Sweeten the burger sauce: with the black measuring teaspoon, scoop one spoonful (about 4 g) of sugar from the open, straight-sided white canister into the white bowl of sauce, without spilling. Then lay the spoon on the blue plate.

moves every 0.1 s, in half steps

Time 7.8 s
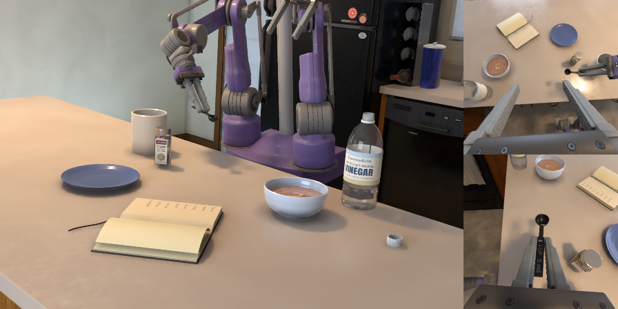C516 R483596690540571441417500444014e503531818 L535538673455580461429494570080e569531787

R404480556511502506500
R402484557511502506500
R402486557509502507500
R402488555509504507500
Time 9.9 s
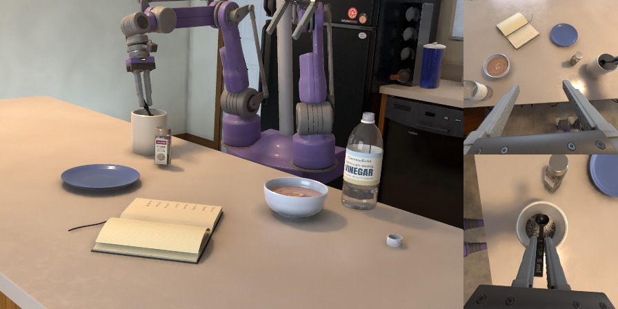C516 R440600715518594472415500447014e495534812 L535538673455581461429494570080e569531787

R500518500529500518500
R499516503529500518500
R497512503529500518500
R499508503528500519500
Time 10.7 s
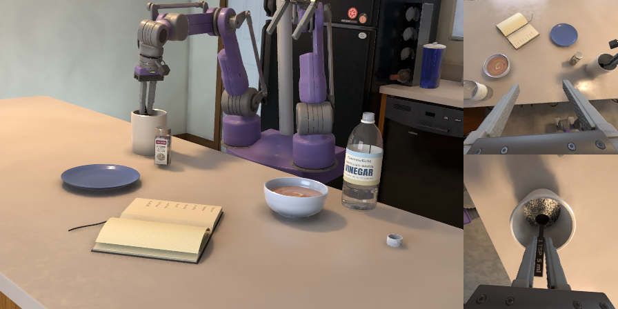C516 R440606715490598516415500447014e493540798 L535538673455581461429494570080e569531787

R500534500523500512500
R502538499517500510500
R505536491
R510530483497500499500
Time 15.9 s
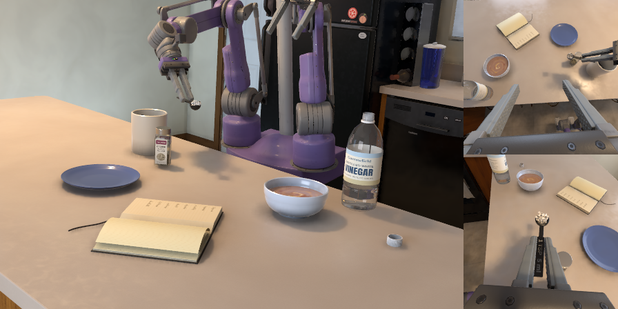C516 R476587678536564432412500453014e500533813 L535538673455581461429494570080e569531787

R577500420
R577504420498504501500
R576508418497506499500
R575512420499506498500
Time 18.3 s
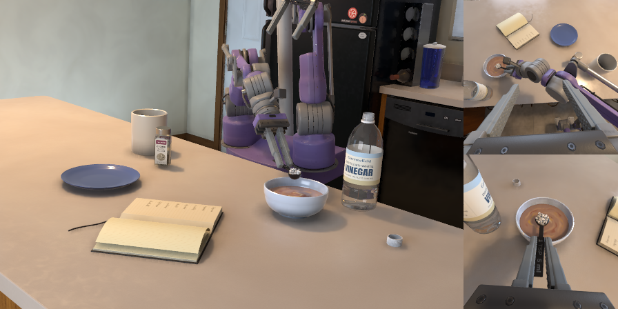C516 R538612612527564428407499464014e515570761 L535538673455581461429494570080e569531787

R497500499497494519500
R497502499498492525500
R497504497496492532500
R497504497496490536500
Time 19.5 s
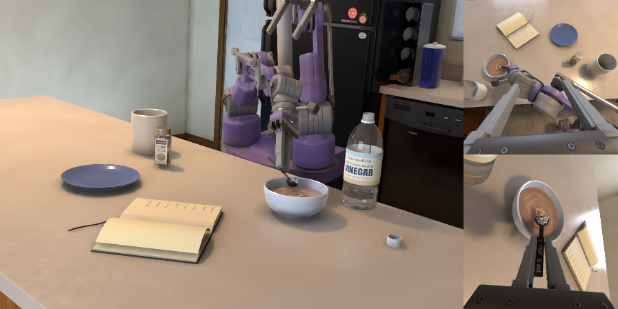C516 R537614611493566425441437450014e523572760 L535538673455581461429494570080e569531787

R501496497496490536500
R501496497496490536500
R501496497496490536500
R502496499496490536500
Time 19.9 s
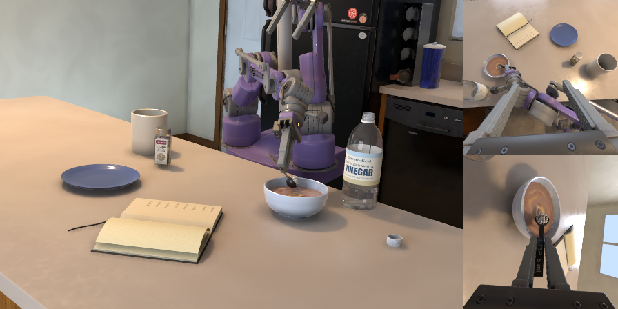C516 R537613610482560422464422449014e526572760 L535538673455581461429494570080e569531787

R502496499496490536500
R502496499496490536500
R502498499496490536500
R504498498496490536500
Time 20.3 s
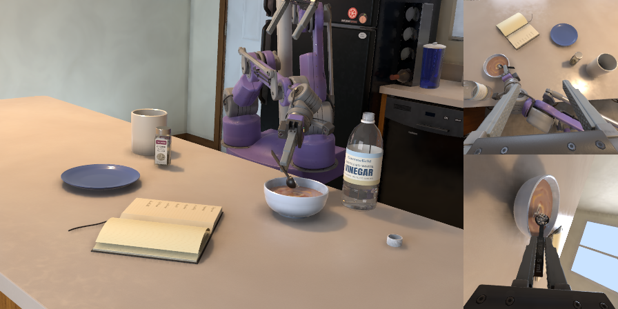C516 R537612610473551418491414450014e528571761 L535538673455581461429494570080e569531787

R504498498496490536500
R504496498496490536500
R504496498496490536500
R504496500496490536500
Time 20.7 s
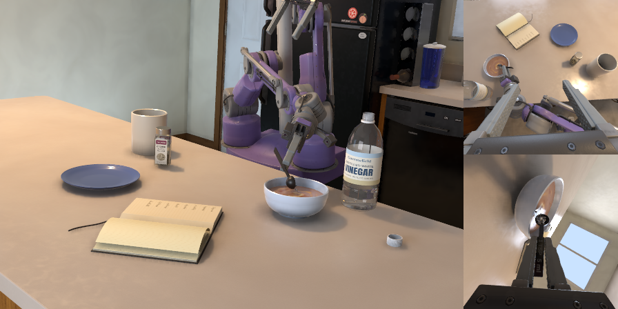C516 R538611609467540415518414452014e529571762 L535538673455581461429494570080e569531787

R504496500496490536500
R504496500496490536500
R506496499496488536500
R506496499496488536500
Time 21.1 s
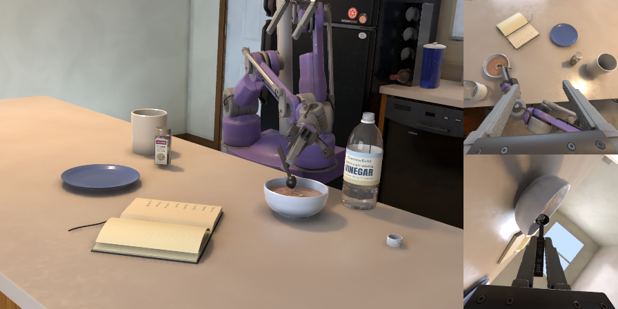C516 R539611610464529411541420457014e530571762 L535538673455581461429494570080e569531787

R506498499496490536500
R504498500496490536500
R504498500497490534500
R504498500497492529500
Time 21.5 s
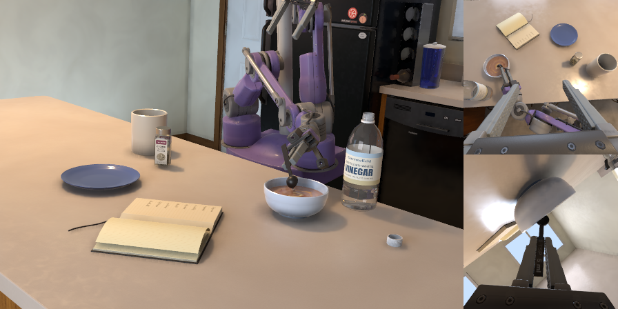C516 R540610610466516407567435464014e530571762 L535538673455581461429494570080e569531787

R504500498498494520500
R502500499497496514500
R500500500499498507500
hold
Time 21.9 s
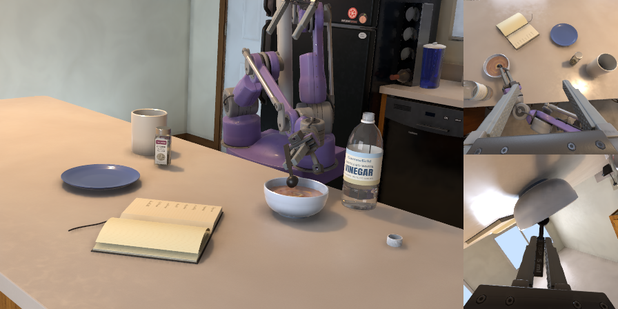C516 R541610609467510406575443467014e530572761 L535538673455581461429494570080e569531787

hold
hold
hold
R496486500502502495500
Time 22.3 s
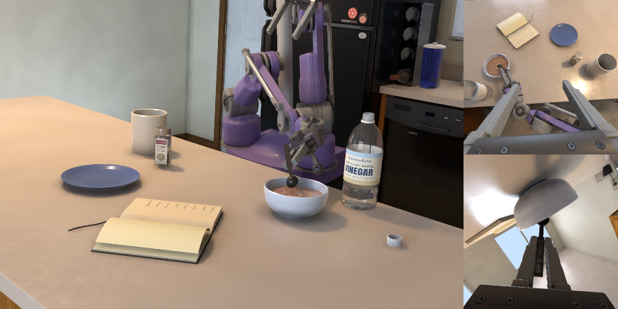C516 R541610609467511406575443467014e530572761 L535538673455581461429494570080e569531787

R489472500504502490500
R470462506507504482500
R447460509509506475500
R429464513508508468500
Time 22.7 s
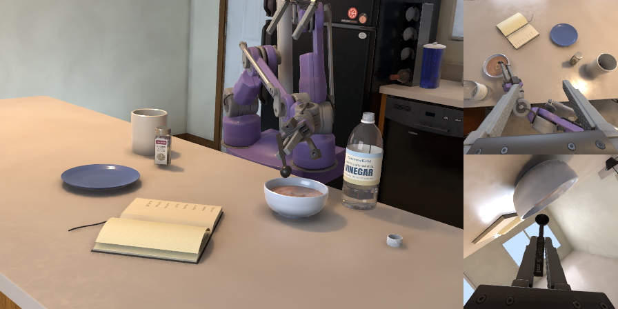C516 R535603610466519408566435462014e527566765 L535538673455580461429494570080e569531787

R421474514507510465500
R419482515506510463500
R420488517506510463500
R423494518506512463500
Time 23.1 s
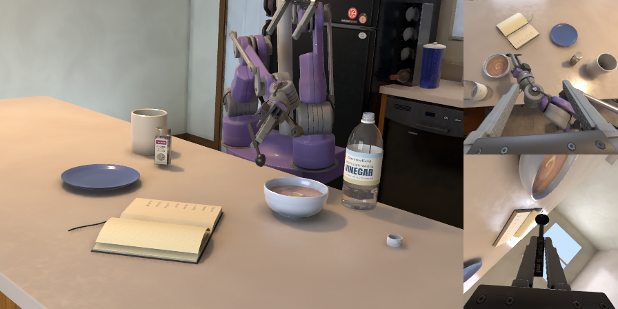C516 R518598614467533412544422454014e519559769 L535538673455580461429494570080e569531787

R425498517504514464500
R428502515502514464500
R430504515502514464500
R431504516502516464500
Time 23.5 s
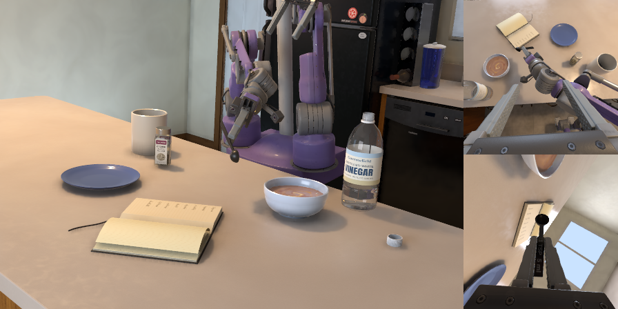C516 R502598617469544416517415449014e513555772 L535538673455580461429494570080e569531787

R434504517502516464500
R435506517500518465500
R435508517500518465500
R438508518500518465500
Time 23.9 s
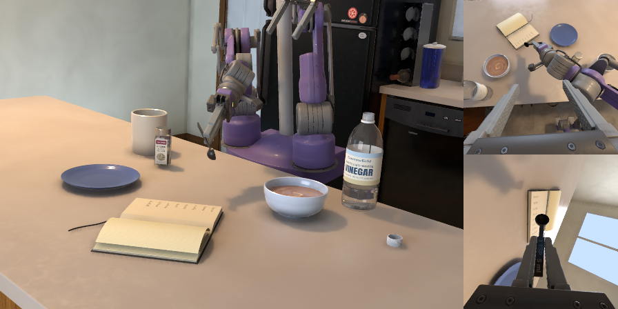C516 R488600621471553420487415448014e507554774 L535538673455580461429494570080e569531787

R440508517502518464500
R442510516503518466500
R442510516503518466500
R442510516503516466500
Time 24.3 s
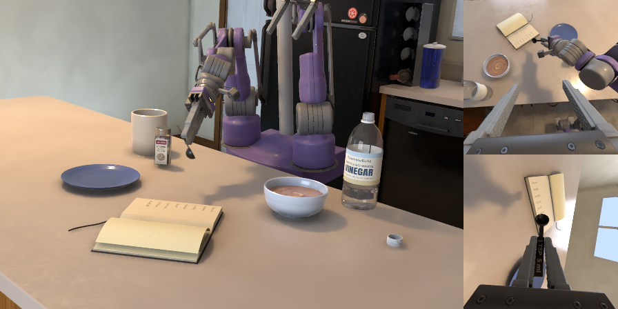C516 R475602624475561425459423451014e502555774 L535538673455580461429494570080e569531787

R442510516502516464500
R441512514502516464500
R441512514502516464500
R442512516502514464500
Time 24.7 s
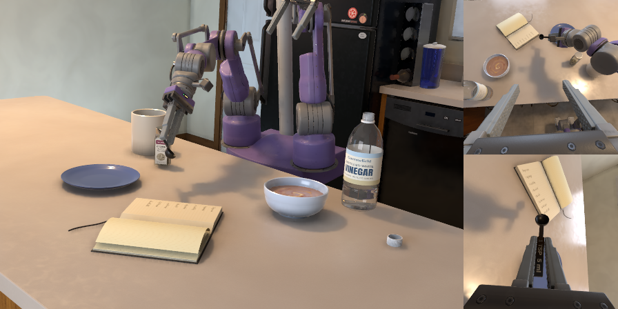C516 R463604627484568429435438456014e496557773 L535538673455580461429494570080e569531787

R440514517502512464500
R437516516500512463500
R437516516499512461500
R437518516499510461500
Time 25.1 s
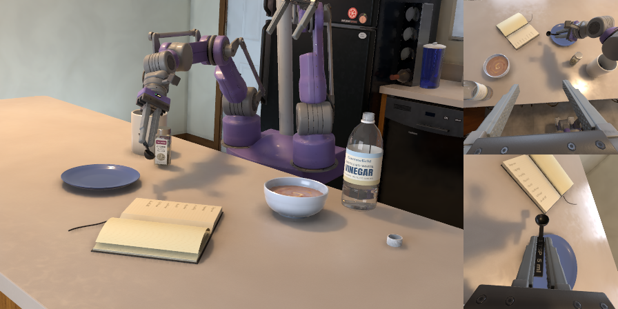C516 R449607631497571430417459462014e488562772 L535538673455580461429494570080e569531787

R435522515499508461500
R431526516497506462500
R431528516495506463500
R435532517493504464500
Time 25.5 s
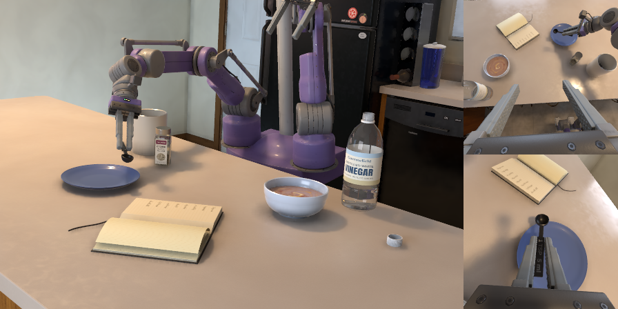C516 R437612634511569429408480467014e477572770 L535538673455580461429494570080e569531787

R443536514493502468500
R458534509494502476500
R474526505496502484500
R488514503
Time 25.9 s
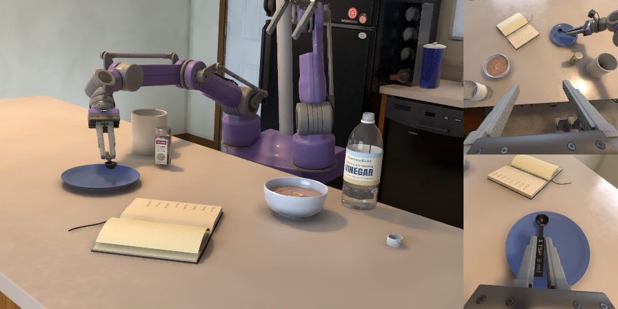C516 R426619636524562425405499470014e469583769 L535538673455581461429494570080e569531787

hold
hold
hold
R502512499
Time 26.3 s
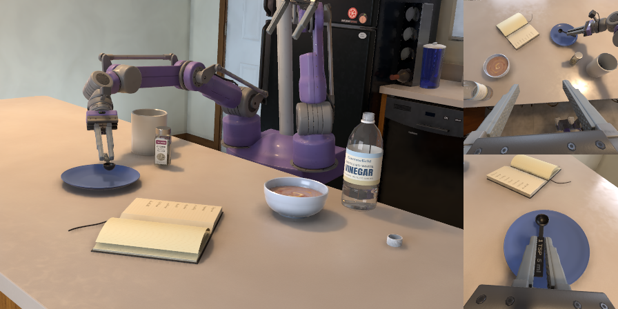C516 R425620637524562425405500470014e469583769 L535538673455581461429494570080e569531787

R502524499
R500530500
R500532500
R500530500
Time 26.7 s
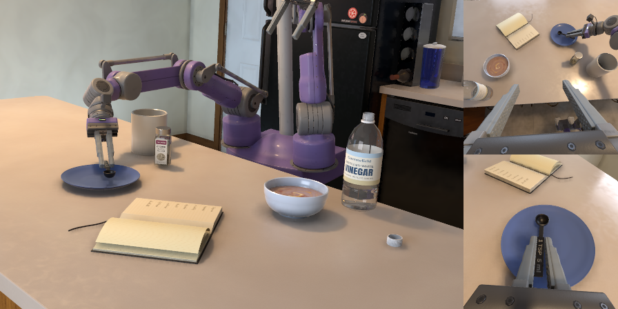C516 R425626637524561425405500470014e469582769 L535538673455581461429494570080e569531787

R500522500
hold
hold
hold
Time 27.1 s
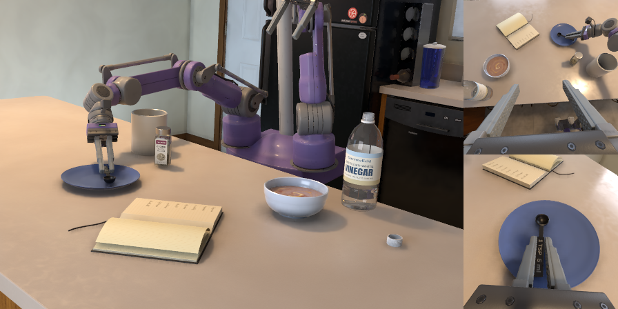C516 R425628637524562425405500470014e469583769 L535538673455581461429494570080e569531787

R500500500500500500520
hold
hold
hold
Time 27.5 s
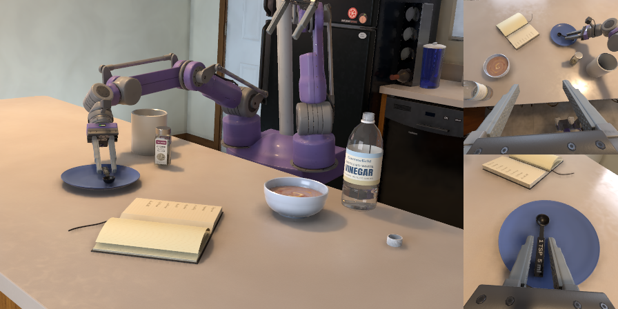C516 R425628637524562425405500470033e469583769 L535538673455581461429494570080e569531787

hold
hold
R500494500500500500504
R499484503
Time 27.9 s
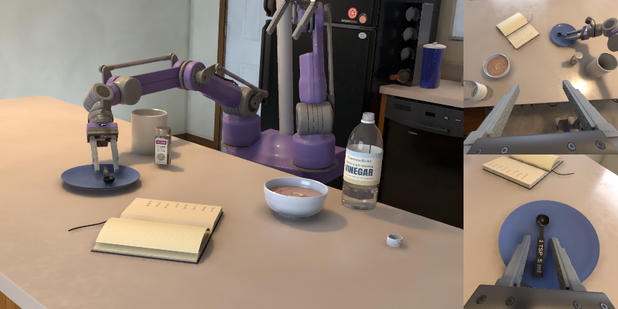C516 R425628637524562425405500470038e469583769 L535538673455581461429494570080e569531787

R499468507500500500517
R497450512
R493436520500500500524
R489426531
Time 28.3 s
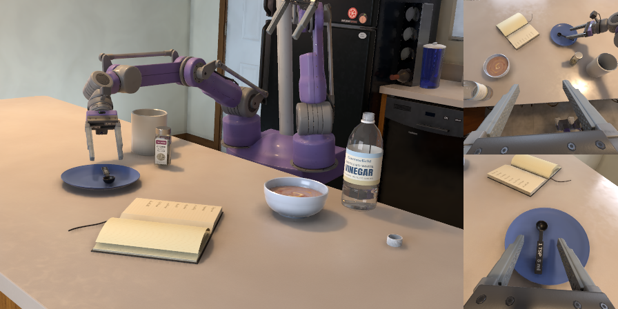C516 R424618639524562425405500470069e469579771 L535538673455581461429494570080e569531787

R489428535500500500511
R489436535
R490448528
R493464520
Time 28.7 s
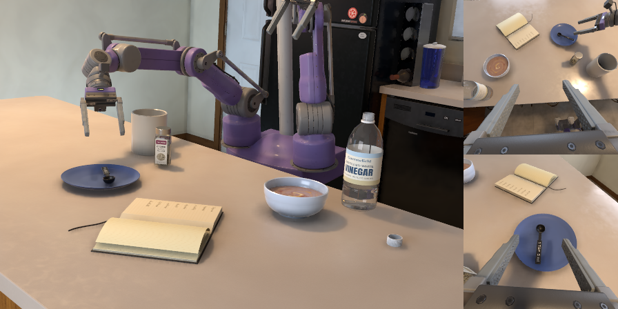C516 R422605646524562425405500470080e470572776 L535538673455580461429494570080e569531787

R497480512
R498492505
hold
hold
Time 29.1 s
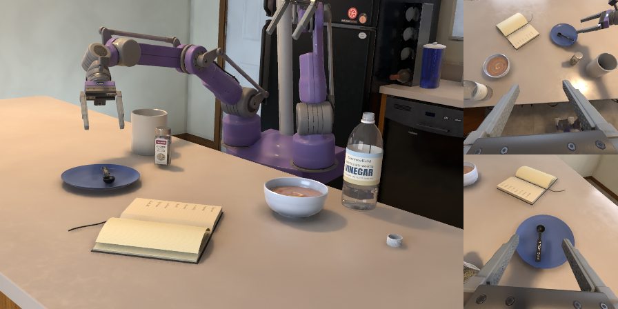C516 R422602648524562425405500470080e470570777 L535538673455581461429494570080e569531787

hold
hold
hold
hold
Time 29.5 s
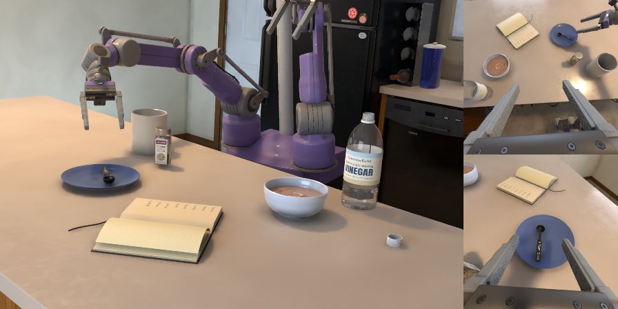C516 R422602648524562425405500470080e470570777 L535538673455581461429494570080e569531787

hold
hold
hold
hold
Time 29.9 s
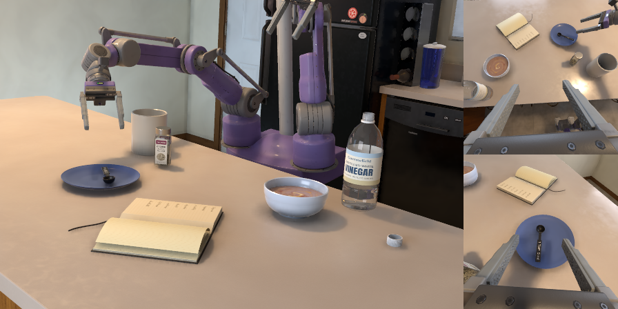C516 R422602648524562425405500470080e470570777 L535538673455581461429494570080e569531787

hold
hold
hold
hold
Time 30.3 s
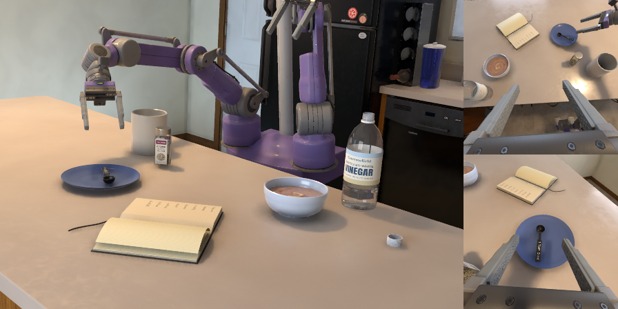C516 R422602648524562425405500470080e470570777 L535538673455581461429494570080e569531787

done
